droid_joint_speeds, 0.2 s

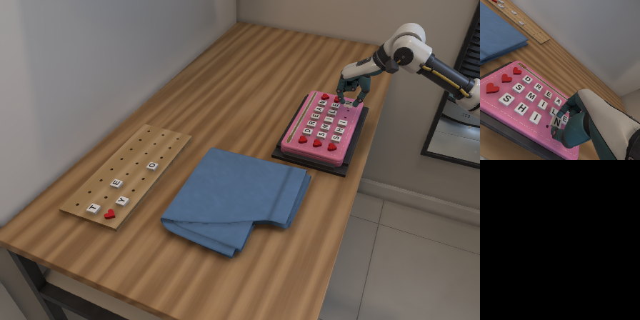R joints 37 58 78 54 -76 -1, 523 -609 100, 2 0 -100, 98 -17 2, 10, tips 15 29 124, 15 64 125, 7 45 63, -10 42 56, -22 42 50. Torso joints 259. Base. Camera 596 405 710, 18 -74 -65, -97 -24 0

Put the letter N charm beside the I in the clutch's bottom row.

[-0.07, 0.07, 0.06, 0.07, 0.04, 0.04, 1.00, 0.000, 0.000, 0.000, 0.000, 0.000, 0.000, 0.000, 0.000, 0.000, 0.000, 0.000, 0.000, 0.000, 0.000, 0.000, 0.000, 0.007, 0.000, 0.01]
